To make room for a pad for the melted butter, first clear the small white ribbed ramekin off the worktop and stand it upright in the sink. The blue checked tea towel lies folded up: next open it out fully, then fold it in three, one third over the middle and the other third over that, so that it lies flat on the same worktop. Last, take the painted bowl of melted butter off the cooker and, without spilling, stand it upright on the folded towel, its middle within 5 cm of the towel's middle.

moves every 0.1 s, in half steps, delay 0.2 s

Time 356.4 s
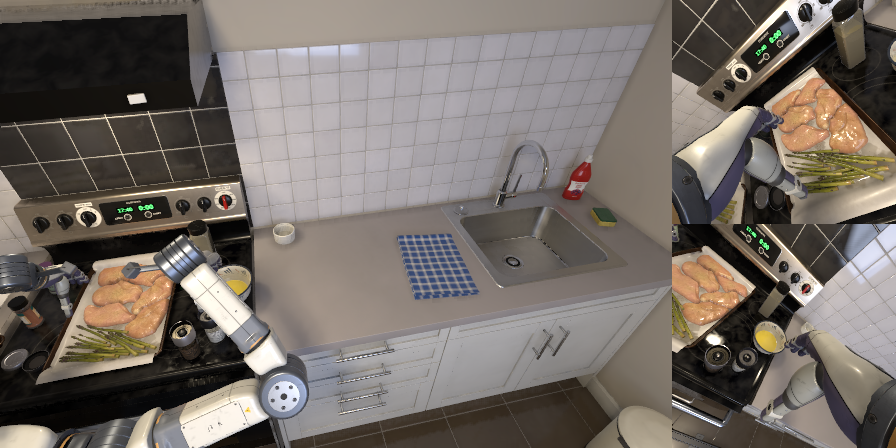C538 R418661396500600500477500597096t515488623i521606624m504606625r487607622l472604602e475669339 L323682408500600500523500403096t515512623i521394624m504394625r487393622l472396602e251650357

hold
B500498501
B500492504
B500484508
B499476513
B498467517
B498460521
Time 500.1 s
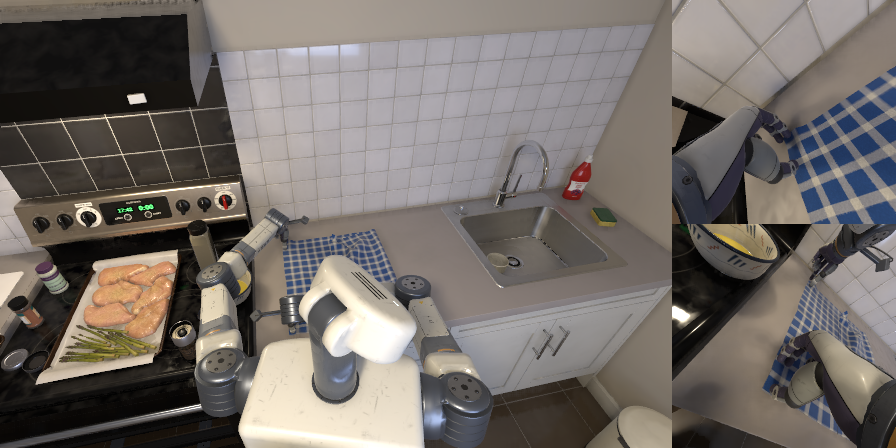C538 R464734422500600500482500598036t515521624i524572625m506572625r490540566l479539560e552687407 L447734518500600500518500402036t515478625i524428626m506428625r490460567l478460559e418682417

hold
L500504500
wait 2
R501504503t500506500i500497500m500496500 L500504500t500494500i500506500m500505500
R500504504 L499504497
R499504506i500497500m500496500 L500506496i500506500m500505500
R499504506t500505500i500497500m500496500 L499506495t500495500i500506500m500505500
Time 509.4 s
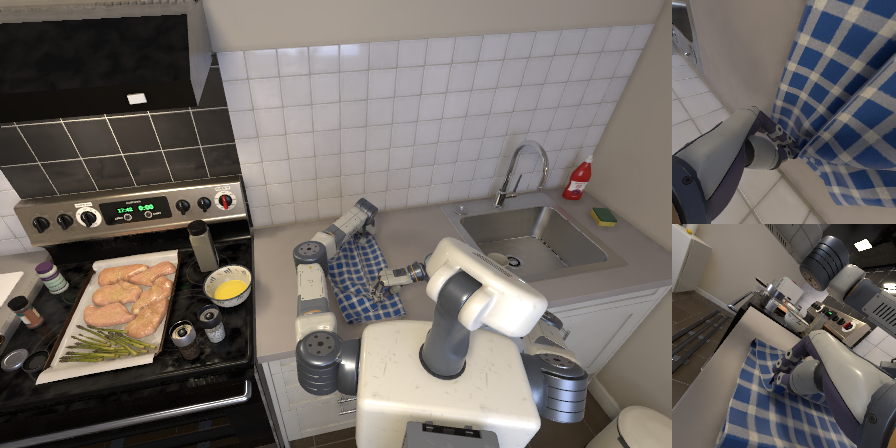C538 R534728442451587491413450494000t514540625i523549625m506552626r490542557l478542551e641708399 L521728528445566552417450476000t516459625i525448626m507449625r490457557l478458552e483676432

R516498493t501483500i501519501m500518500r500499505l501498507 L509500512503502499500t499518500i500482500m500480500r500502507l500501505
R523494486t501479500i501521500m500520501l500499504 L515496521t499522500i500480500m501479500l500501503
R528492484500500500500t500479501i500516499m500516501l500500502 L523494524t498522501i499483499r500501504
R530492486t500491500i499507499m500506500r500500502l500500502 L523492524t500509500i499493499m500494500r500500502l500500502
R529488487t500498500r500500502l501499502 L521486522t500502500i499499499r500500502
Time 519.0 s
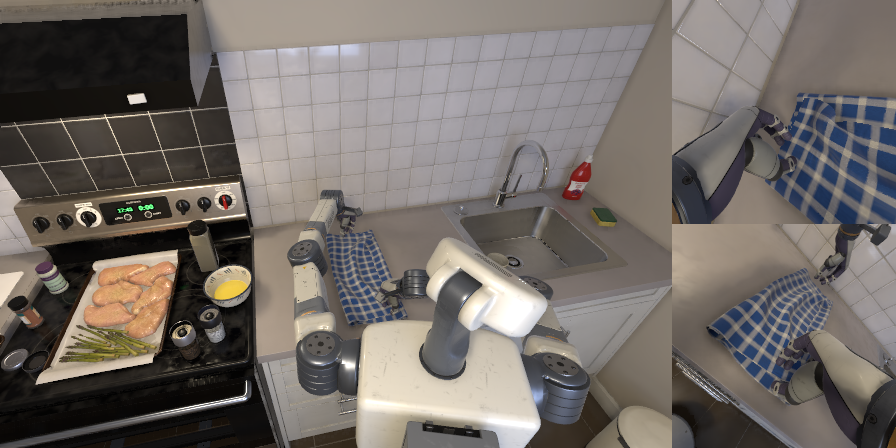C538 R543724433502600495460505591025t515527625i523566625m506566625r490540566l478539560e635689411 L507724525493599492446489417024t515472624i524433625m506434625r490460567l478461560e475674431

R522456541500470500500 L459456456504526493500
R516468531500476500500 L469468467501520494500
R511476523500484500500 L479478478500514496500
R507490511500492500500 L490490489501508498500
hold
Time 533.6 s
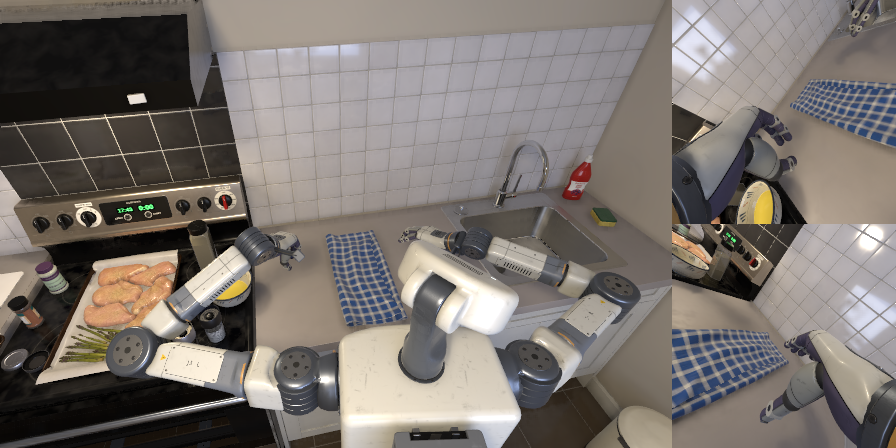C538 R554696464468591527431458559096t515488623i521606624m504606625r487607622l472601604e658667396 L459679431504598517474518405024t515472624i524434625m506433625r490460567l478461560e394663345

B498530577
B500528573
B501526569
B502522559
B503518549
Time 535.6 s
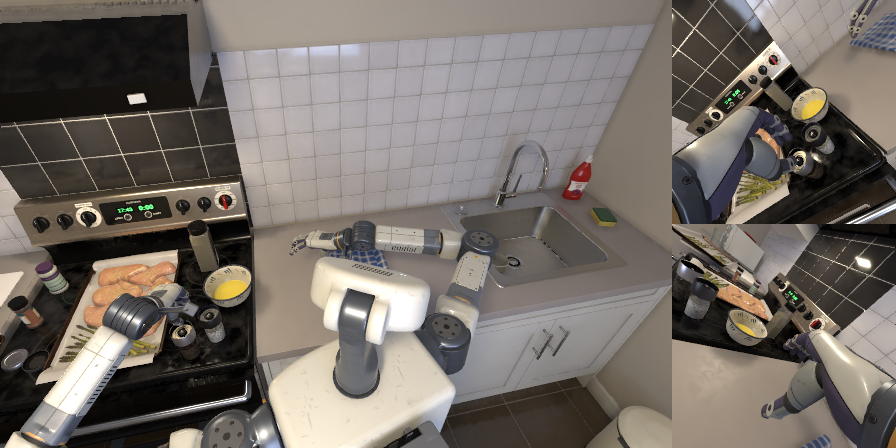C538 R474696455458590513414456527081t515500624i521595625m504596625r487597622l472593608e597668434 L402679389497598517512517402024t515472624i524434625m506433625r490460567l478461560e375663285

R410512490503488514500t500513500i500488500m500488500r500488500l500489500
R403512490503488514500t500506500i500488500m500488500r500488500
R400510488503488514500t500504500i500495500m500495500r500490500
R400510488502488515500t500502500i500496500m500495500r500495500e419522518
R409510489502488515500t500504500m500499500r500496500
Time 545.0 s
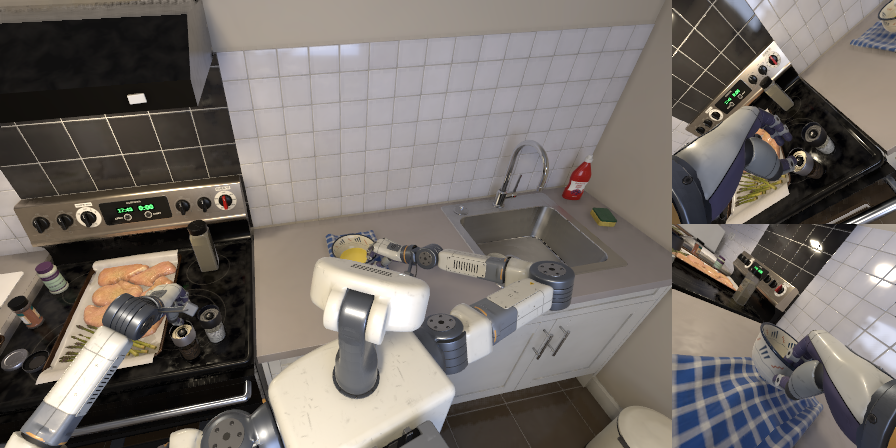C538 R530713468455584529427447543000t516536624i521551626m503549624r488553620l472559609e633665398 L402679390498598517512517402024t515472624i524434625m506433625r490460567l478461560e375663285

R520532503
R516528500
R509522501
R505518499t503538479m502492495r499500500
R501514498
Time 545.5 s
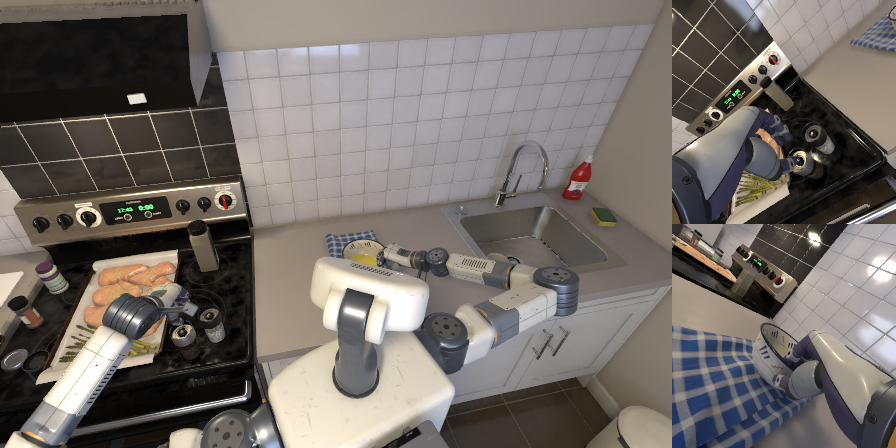C538 R538722470455585529428447544000t516536624i521551626m503549624r488553620l472559609e635667395 L402679390498598517512517402024t515472624i524434625m506433625r490460567l478461560e375663285

R499512497
hold
hold
R501496498
hold
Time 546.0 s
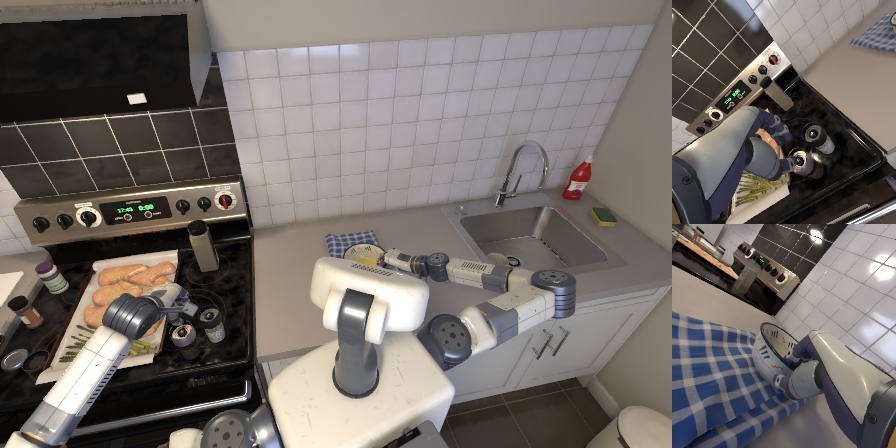C538 R538725470455585529428447544000t516536624i521551626m505549625r487553620l473560609e634669395 L402679390498598517512517402024t515472624i524434625m506433625r490460567l478461560e375663285

hold
hold
hold
hold
R501494498
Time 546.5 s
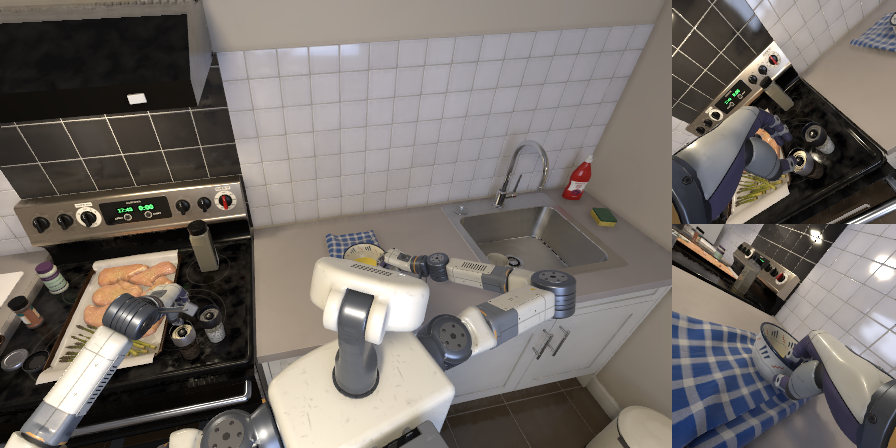C538 R538725470455585529428447544000t516536624i521551626m505549625r487553620l473560609e634669395 L402679390498598517512517402024t515472624i524434625m506433625r490460567l478461560e375663285

R501492498
hold
Rt502538480i497479490r501498500l500499500
hold
hold
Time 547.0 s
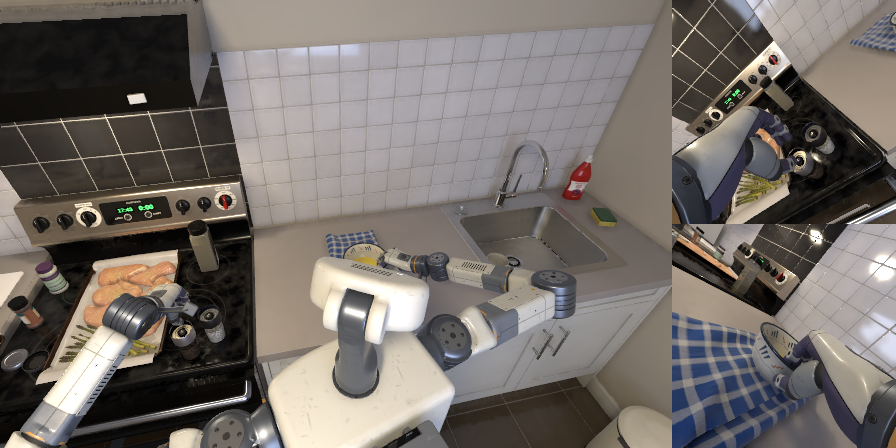C538 R538725470455585529428447544000t516536624i521551626m505549625r487553620l473560609e634669395 L402679390498598517512517402024t515472624i524434625m506433625r490460567l478461560e375663285

R499498497
R499502497
hold
hold
hold
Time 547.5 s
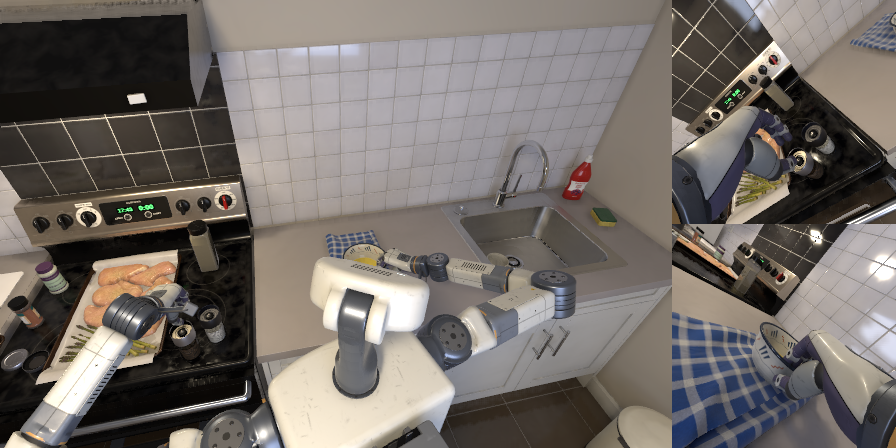C538 R538726470455585529428447544000t516536624i522551626m505549625r488553621l473560609e634669395 L402679390498598517512517402024t515472624i524434625m506433625r490460567l478461560e375663285

hold
R501498498
R501500498500500500500t500521492i498490496m500495498l500499500
Rt500499500i500499500m500499500r500499500l500500501
Rt500498500i500502500m500502500r500502500l500502500
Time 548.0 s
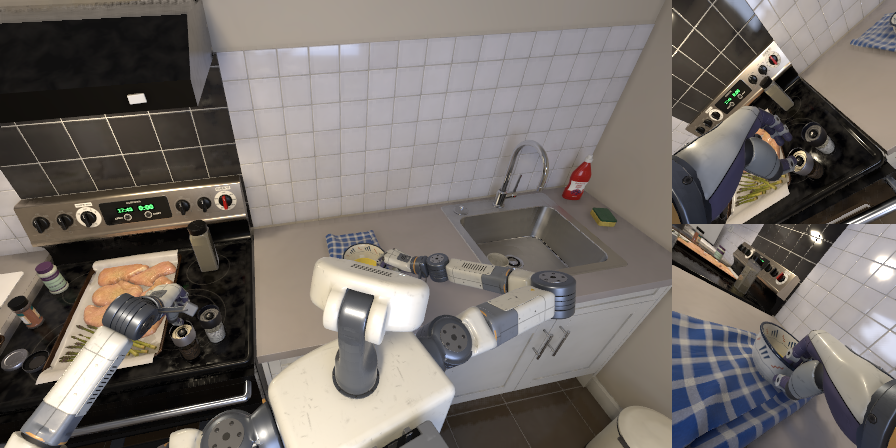C538 R538726470455585529428447544000t516536624i522551626m505549625r488553621l473560609e634669395 L402679390498598517512517402024t515472624i524434625m506433625r490460567l478461560e375663285

Rt500496499i501507501m500504499r500505500l499505500
Rt500492499i501514499m500516502r500510500l501507500
Rt499480499i501525498m500524501r500520501l499515501
Rt499485500i499523497m500519500l500512500
Rt499493501i499513499
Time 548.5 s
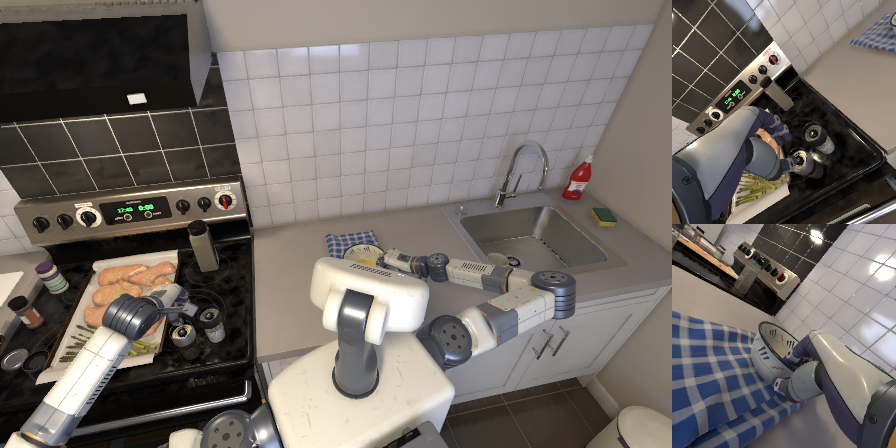C538 R538726470455585529428447544015t516529624i522559627m504559626r488560621l473566609e634669395 L402679390498598517512517402024t515472624i524434625m506433625r490460567l478461560e375663285

Ri499502501m500503500l500503499
hold
R502490501t500502500
R503470499i500499500
R507450497
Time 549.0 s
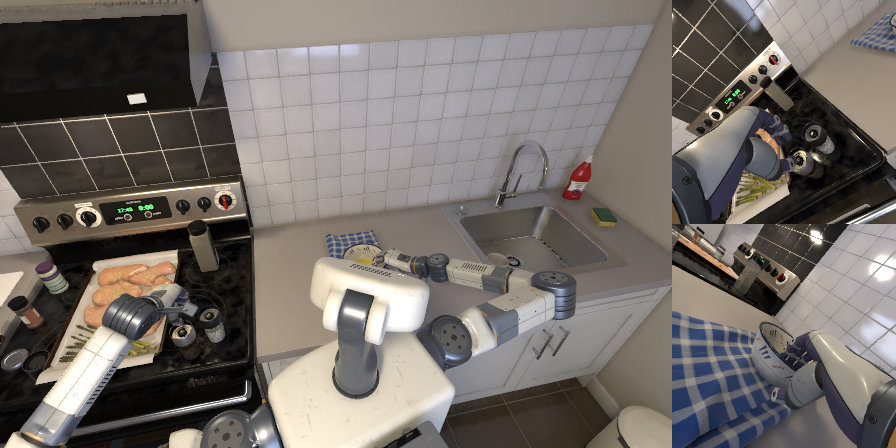C538 R538726470455585529428447544042t515518625i521575626m504574625r488574622l473577609e635669395 L402679390498598517512517402024t515472624i524434625m506433625r490460567l478461560e375663285

R509440494
R518436494499500497500
R533436496498500496500
R553436497496502495500
R572436497496502495500
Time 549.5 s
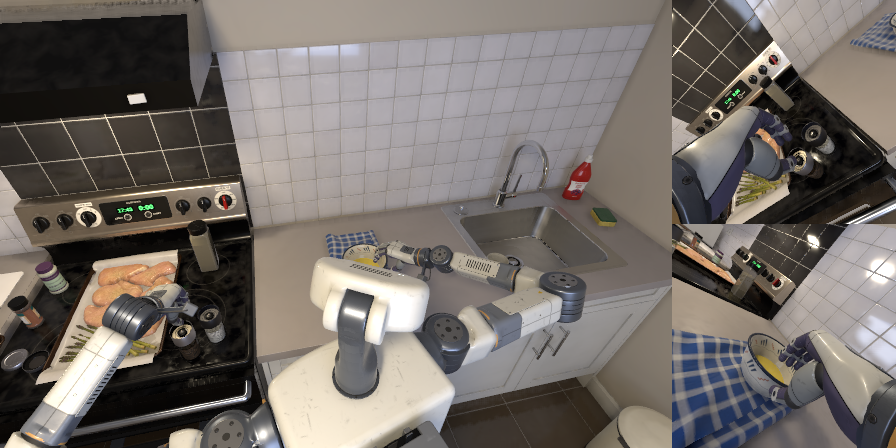C538 R541713469456585529427448544040t515519624i521575626m504574626r488574622l473577609e637666389 L402679390498598517512517402024t515472624i524434625m506433625r490460567l478461560e375663285

R582436496494500494500
R584436497494498494500
R581440498493500493500
R574446498494500494500
R559456499496500495500
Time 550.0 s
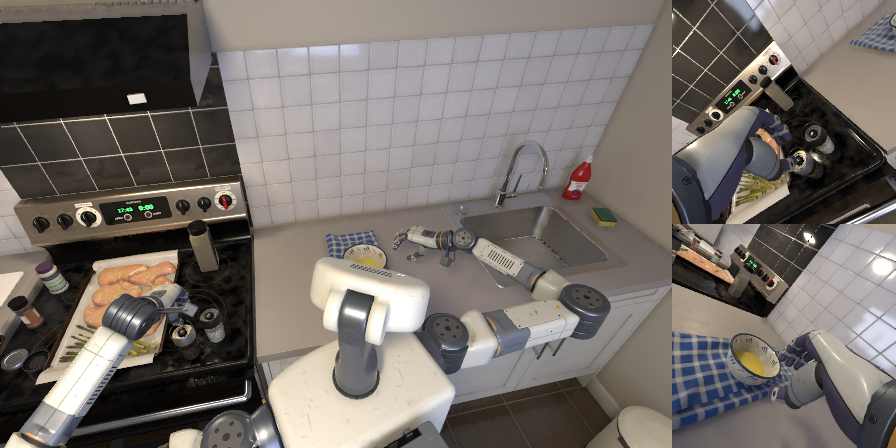C538 R560697468461588525425453546040t515519624i521575626m504574626r488574622l473577609e641665376 L402679389498598517512518402024t515472624i524434625m506433625r490460567l478461560e375663285

R545468499498500496500
R526482500497500498500
hold
hold
hold
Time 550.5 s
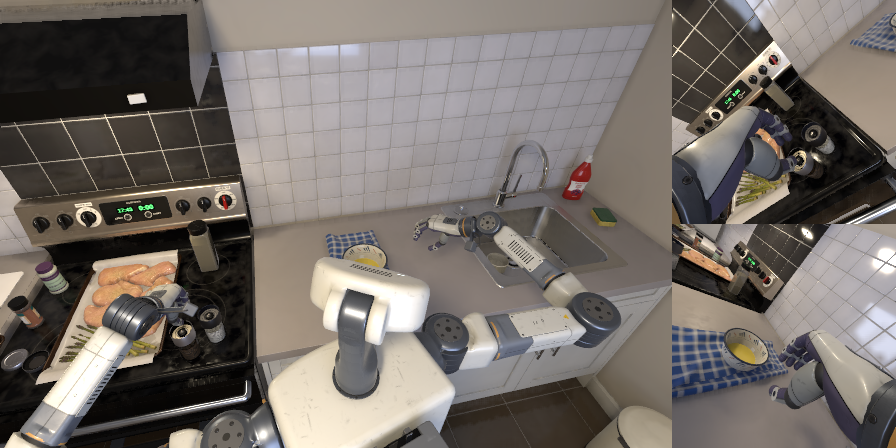C538 R572688467464590523423457548040t515519624i521575626m504574626r488574622l473577609e642665373 L402679389498598517512517402024t515472624i524434625m506433625r490460567l478461560e375663285

hold
hold
R499502502
R499504502
hold
hold
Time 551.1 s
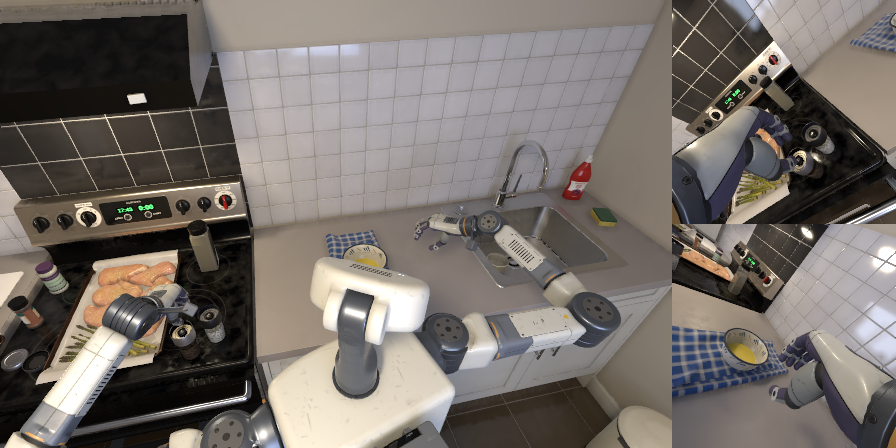C538 R572688467464591522423458548040t515519624i521575626m504574626r488574622l473577609e642665374 L402679389498598517512517402024t515472624i524434625m506433625r490460567l478461560e375663285

hold
hold
hold
hold
hold
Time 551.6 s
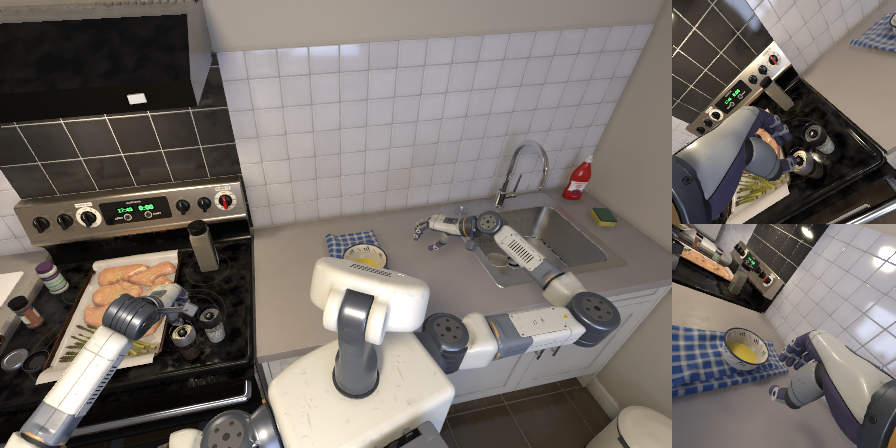C538 R572689467464591522423458548040t515519624i521575626m504574626r488574622l473577609e642665374 L402679390498598517512517402024t515472624i524434625m506433625r490460567l478461560e375663285

hold
hold
hold
hold
hold
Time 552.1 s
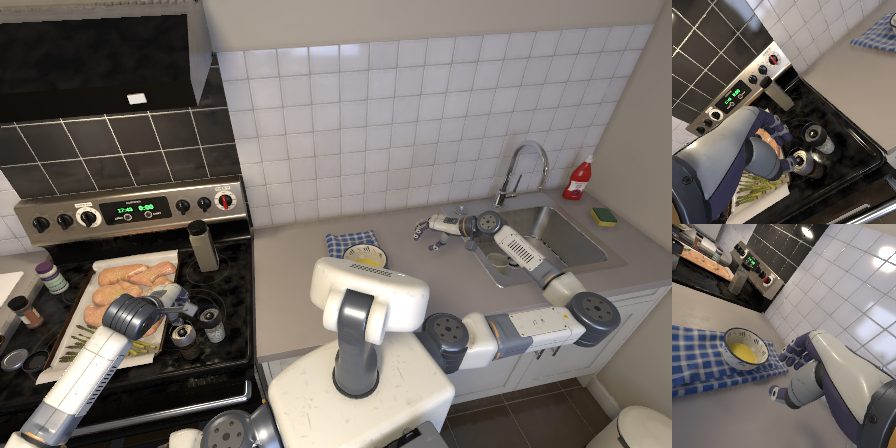C538 R572689468464591522423458548040t515519624i521575626m504574626r488574622l473577609e642665373 L402679390498598517512517402024t515472624i524434625m506433625r490460567l478461560e375663285

done
